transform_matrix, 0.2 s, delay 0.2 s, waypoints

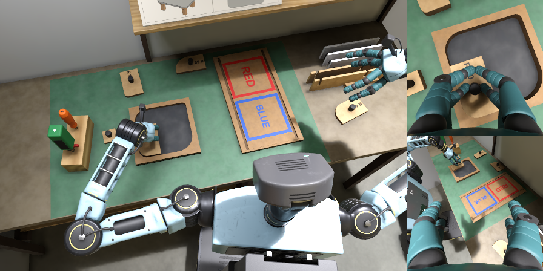R 429 -200 1154, 8 73 -68, 97 -20 -10, 112, tips 19 -66 131, 19 66 131, -19 66 131, -19 -66 131. L 360 410 855, 45 -2 -89, -5 -100 0, 0, tips 19 6 130, 19 -7 130, -19 -17 131, -19 17 131. Base. Camera -129 171 1884, 43 3 -90, 7 -100 0
right matrix: 0.214 0.974 0.079 0.429 0.653 -0.202 0.730 -0.200 0.727 -0.104 -0.679 1.154; gripper: 0.112; thumb: 0.019 -0.066 0.131; index: 0.019 0.066 0.131; middle: -0.019 0.066 0.131; ring: -0.019 -0.066 0.131
left matrix: 0.890 -0.049 0.453 0.360 -0.043 -0.999 -0.025 0.410 0.454 0.002 -0.891 0.855; gripper: 0.000; thumb: 0.019 0.006 0.130; index: 0.019 -0.007 0.130; middle: -0.019 -0.017 0.131; ring: -0.019 0.017 0.131
base: 0.000 0.000 0.000

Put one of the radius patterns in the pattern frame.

right matrix: 0.213 0.974 0.079 0.429 0.653 -0.202 0.730 -0.200 0.727 -0.104 -0.679 1.154
left matrix: 0.888 -0.049 0.457 0.358 -0.043 -0.999 -0.024 0.410 0.458 0.002 -0.889 0.848; gripper: 0.001; thumb: 0.019 0.005 0.130; index: 0.019 -0.004 0.129; middle: -0.019 -0.013 0.130; ring: -0.019 0.013 0.130
